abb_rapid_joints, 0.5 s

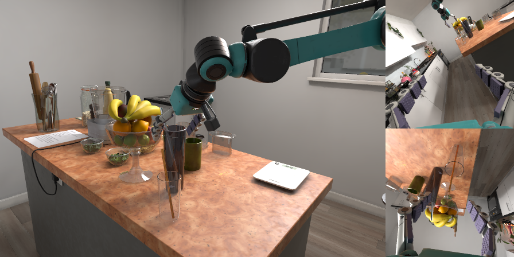R joints 37 33 104 -40 77 75, 467 -710 271, -21 -63 -75, 95 -31 0, 90. L joints 12 57 154 86 97 68, 580 35 128, 9 -99 -7, -93 -5 -36, 116. Torso joints 272. Camera 926 -240 463, -73 -64 -26, -66 75 3
T_ROB_R: MoveAbsJ [37.4,33.2,103.9,-39.7,77.4,75.1], vmax, fine, tool0;
T_ROB_R: g_MoveTo 90.5;
T_ROB_L: MoveAbsJ [12.0,56.6,154.4,86.0,97.0,68.0], vmax, fine, tool0;
T_ROB_L: g_MoveTo 116.0;
Set_torso [271.7];

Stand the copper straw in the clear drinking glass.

Stop;
